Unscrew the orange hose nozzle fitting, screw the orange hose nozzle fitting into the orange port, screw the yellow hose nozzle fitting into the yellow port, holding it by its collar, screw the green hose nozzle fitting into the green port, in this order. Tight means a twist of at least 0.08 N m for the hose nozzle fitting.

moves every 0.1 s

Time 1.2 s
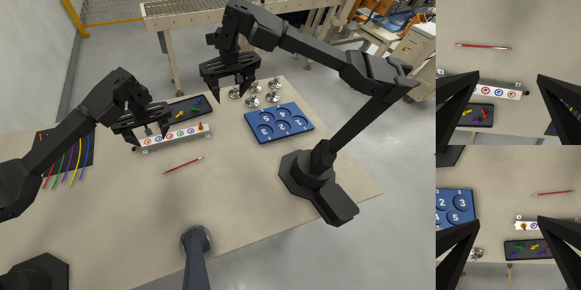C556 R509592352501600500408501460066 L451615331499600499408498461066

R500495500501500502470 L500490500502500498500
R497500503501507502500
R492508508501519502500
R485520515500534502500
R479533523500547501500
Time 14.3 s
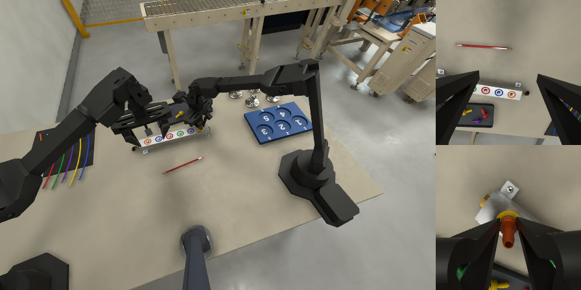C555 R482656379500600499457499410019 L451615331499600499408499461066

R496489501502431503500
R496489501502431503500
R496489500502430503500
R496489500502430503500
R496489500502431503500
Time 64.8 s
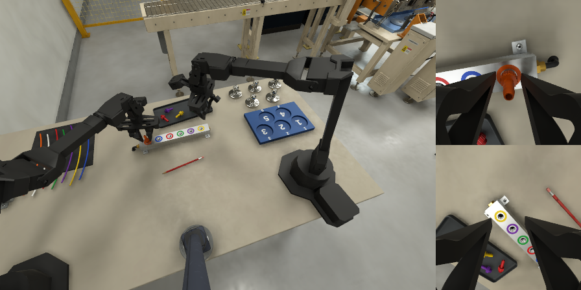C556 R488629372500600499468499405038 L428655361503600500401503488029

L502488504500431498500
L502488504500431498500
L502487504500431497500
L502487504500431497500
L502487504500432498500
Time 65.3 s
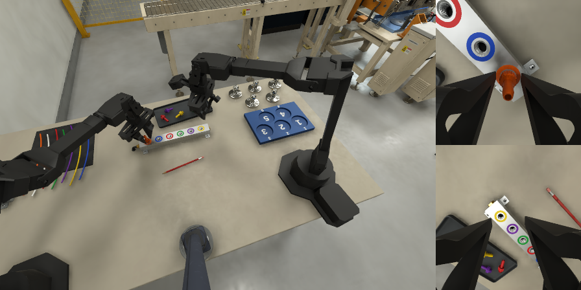C556 R488629372500600499468499405038 L428655361504600500461501408029

L501487504500431498500
L501487504500431498500
L501487504500431498500
L501488504501431498500
L501488504501444498500
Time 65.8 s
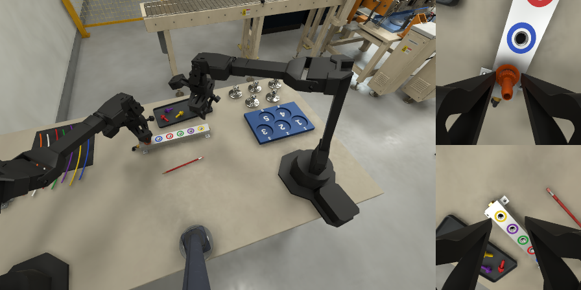C556 R488629372500600499468499405038 L428655361504600500560498420029

L501488504502466498500
hold
hold
L501487503503499499471
hold
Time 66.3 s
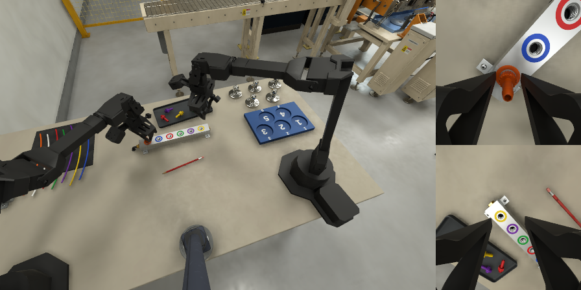C556 R488629372500600499468499405038 L428655361504600501580498440024

hold
hold
L502487502503503499500
L502487502503522499500
L502487502504545500500
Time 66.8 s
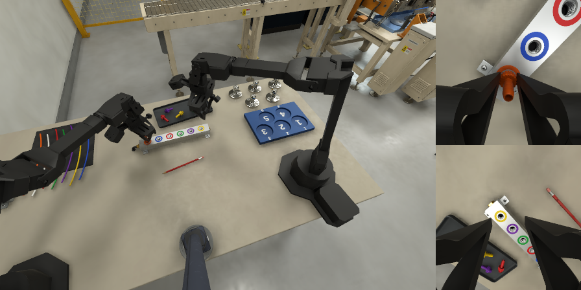C556 R488629372500600499468499405038 L428655362504600501572498431018

L501488503505562500500
L501488503505568500500
L501488503505569500500
L501488503505569500500
L501488504506569500500
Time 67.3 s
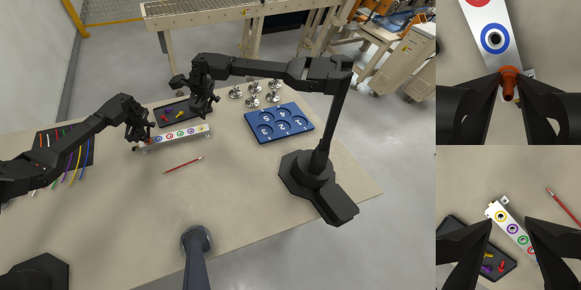C556 R488629372500600499468499405038 L428655361503600500479501402018

L501488504506569500500
L501488504506569500500
L501488504506570500500
L501488504506570500500
L501488505506569500500
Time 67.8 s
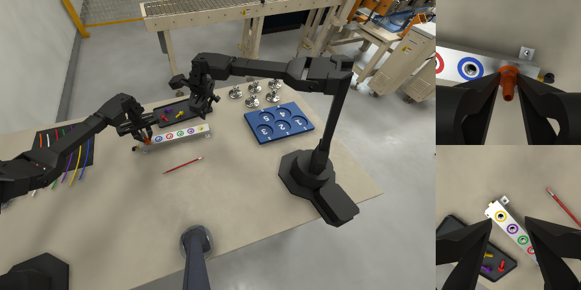C555 R488629372500600499468499405038 L428655361503600500405503469018

L502488505506569499500
L502488505506569499500
L502488505506569499500
L503488505506569499500
L503488505506569499500
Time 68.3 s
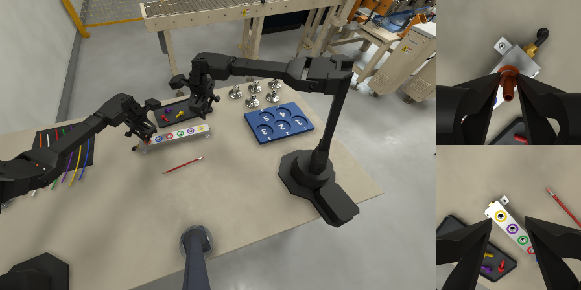C556 R488629372500600499468499405038 L428655361503600500419503559018

L503488505506569499500
L503489504506569499500
L504489504506569499500
L504488504506569499500
L504488504506569499500
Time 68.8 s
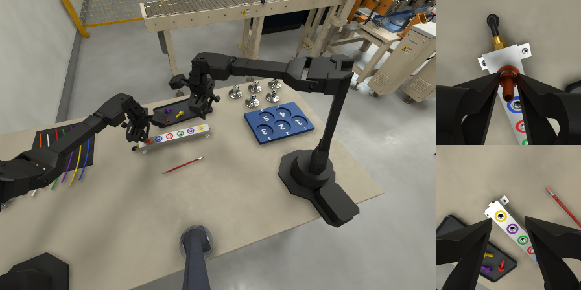C556 R488629372500600499468499405038 L427655361503600500520499598018

L504488504506569500500
L504488503506570500500
L504488503506570500500
L504488503506570500500
L503488503505570500500
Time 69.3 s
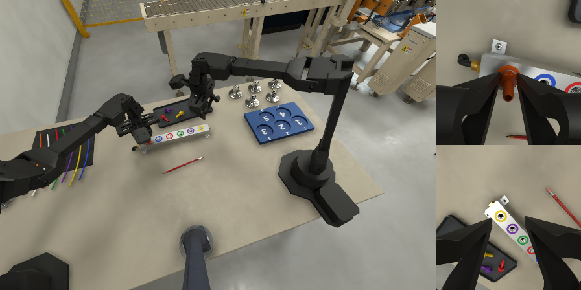C556 R488629372500600499468499405038 L428655362503600501595497532018

L503488503505566500500
L503488503504546499500
L502488503503524499500
hold
hold
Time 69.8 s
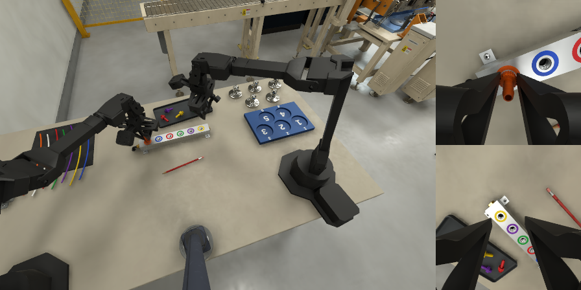C556 R488629372500600499468499405038 L428655362503600501598497482018

L502488503502501499510
hold
hold
hold
L502490503503496498500
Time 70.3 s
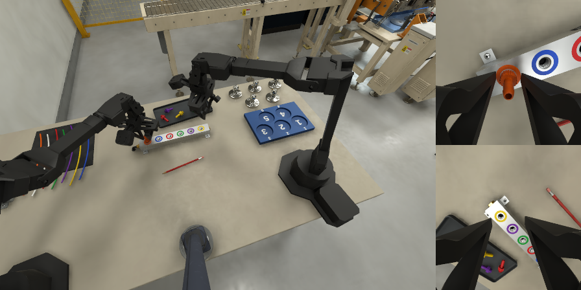C556 R488629372500600499468499405038 L428655361503600501598497481028

L502490503502477498500
L502490503501454498500
L502488502500438498500
L502488502499433497500
L502488502499432497500
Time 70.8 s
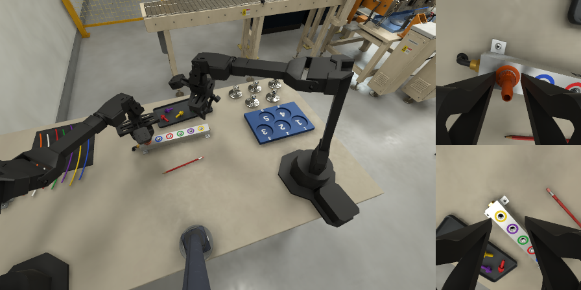C556 R488629372500600499468499405038 L428655362504600501590496543028

L502488502499431497500
L502488502499431498500
L501488502499431498500
L501488502499431498500
L502488503500431498500
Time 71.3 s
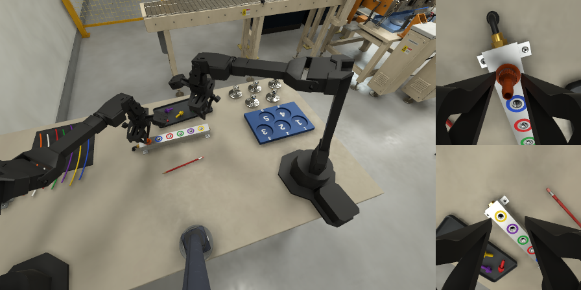C556 R488629372500600499468499405038 L428655361504600501508499600028

L502488503500431498500
L502488503500431498500
L502488503500431498500
L502488503500432497500
L502488503500432497500
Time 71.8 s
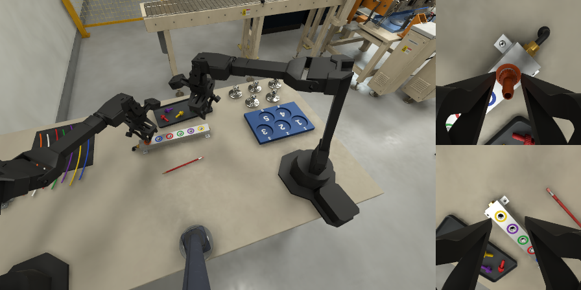C556 R488629372500600499468499405038 L428655362503600501412503548028

L502488502500431497500
L502488502499431497500
L502487502499431497500
L502487503500431498500
L501487503500431498500
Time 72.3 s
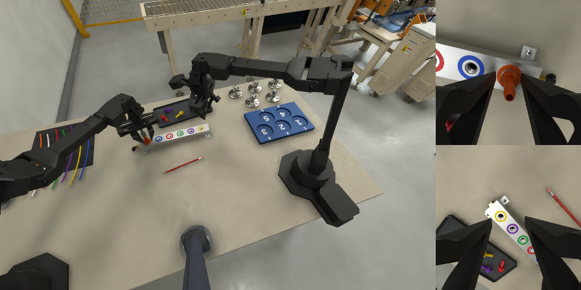C556 R488629372500600499468499405038 L428656361504600501415503448028

L501487503500431498500
L502487502500432497500
L502487502500431497500
L502486502500431497500
L502485503500431497500
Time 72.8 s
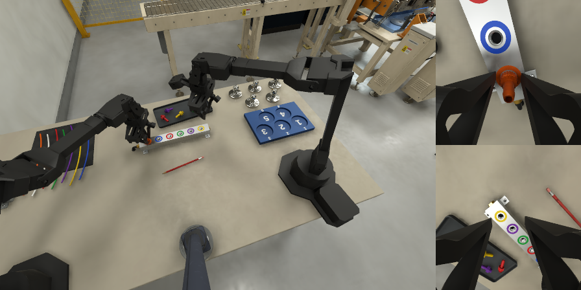C556 R488629372500600499468499405038 L428656361503600501501501400028

L502485503500431497500
L502485503500431497500
L502485503500435498500
L502485503501454498500
hold
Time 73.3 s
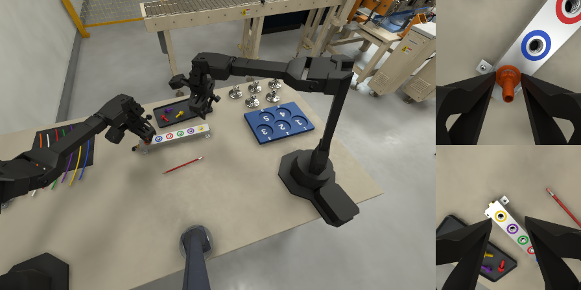C556 R488629372500600499468499405038 L428656361503600500579498439028

hold
hold
L502485504503499499472
hold
hold
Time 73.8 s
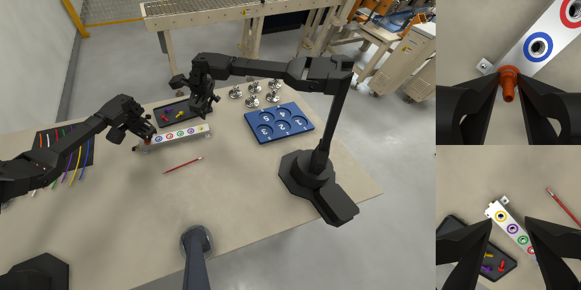C556 R488629372500600499468499405038 L428656361503600500581498441019

hold
L503485504504512499500
L502485504504535499500
L503485504505556499500
L503485504506566500500
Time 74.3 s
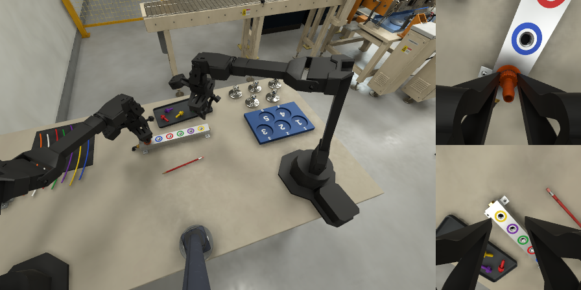C556 R488629372500600499468499405038 L428656361503600500549499413019

L503485504506568500500
L503485504506569500500
L503485504506570500500
L503485503506570500500
L503485503506570500500
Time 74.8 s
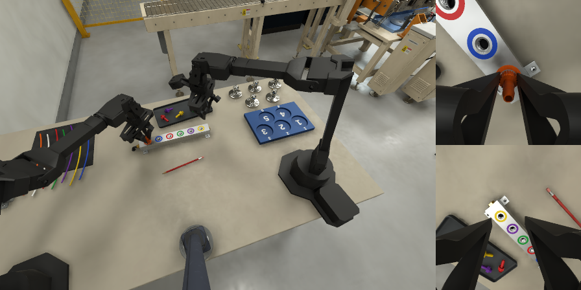C556 R488629372500600499468499405038 L428656361503600500450502414019

L503485503506569500500
L503485503505569500500
L503485503505569500500
L503485503505570500500
L503485503505570500500
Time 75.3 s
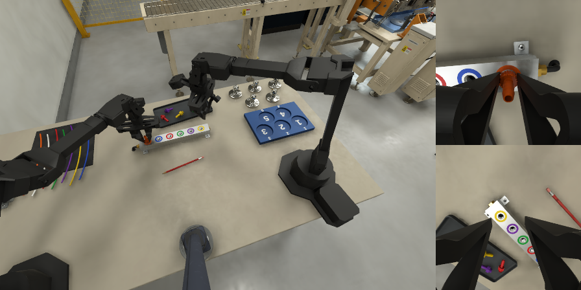C556 R488629372500600499468499405038 L428656361503600500400503500019

L503485503505570500500
L502485503505569500500
L502486503505569500500
L502486503506569500500
L502486503506569500500
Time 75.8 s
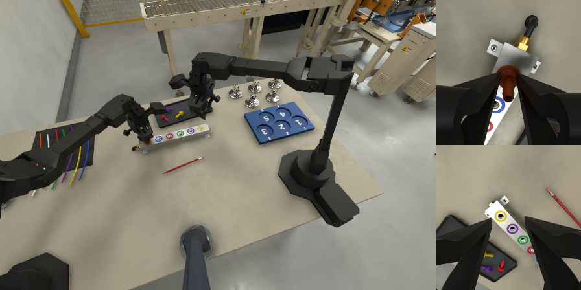C556 R488629372500600499468499405038 L428656361503600500449501586019

L502486503506569500500
L502486503506569500500
L502486503506569500500
L502486503506570500500
L503486503506570500500
